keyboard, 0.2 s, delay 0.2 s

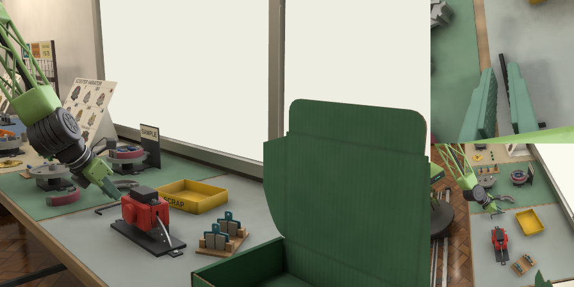R -259 373 1088, 44 79 42, 69 0 -73, 14. Base. Camera 395, 0 21 98, 100 2 0

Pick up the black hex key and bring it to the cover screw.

> f4 x1
